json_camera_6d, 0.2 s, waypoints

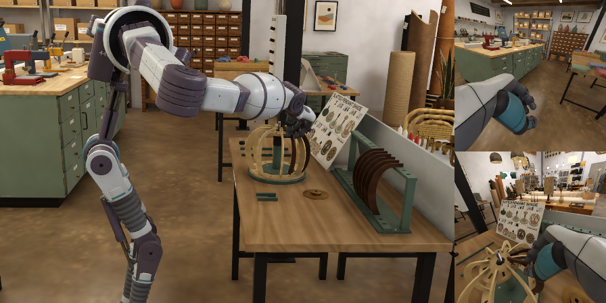R 245 -72 1711, -24 62 75, 90 -13 41, 0, tips 22 45 154, 30 66 154, 6 66 153. L -220 -393 2606, 39 63 67, 70 27 -66, 14, tips 22 -41 153, 34 -75 155, 9 -75 154. Base. Camera 1437, 2 -96 -29
{"right": {"position": [0.245, -0.072, 1.711], "rotation": [-0.352, -0.775, 0.525, 0.903, -0.135, 0.407], "gripper": 0.000, "thumb": [0.022, 0.045, 0.154], "index": [0.030, 0.066, 0.154], "middle": [0.006, 0.066, 0.153]}, "left": {"position": [-0.220, -0.393, 2.606], "rotation": [0.597, -0.727, 0.339, 0.702, 0.268, -0.660], "gripper": 0.014, "thumb": [0.022, -0.041, 0.153], "index": [0.034, -0.075, 0.155], "middle": [0.009, -0.075, 0.154]}, "base": [0.000, 0.000, 0.000]}

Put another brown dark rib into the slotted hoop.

{"right": {"position": [0.245, -0.070, 1.712], "rotation": [-0.357, -0.776, 0.520, 0.898, -0.132, 0.419], "gripper": 0.000, "thumb": [0.022, 0.055, 0.152], "index": [0.030, 0.061, 0.152], "middle": [0.007, 0.061, 0.151]}, "left": {"position": [-0.220, -0.393, 2.605], "rotation": [0.597, -0.727, 0.339, 0.702, 0.268, -0.660], "gripper": 0.013, "thumb": [0.022, -0.041, 0.153], "index": [0.033, -0.075, 0.155], "middle": [0.008, -0.074, 0.154]}, "base": [0.000, 0.000, 0.000]}
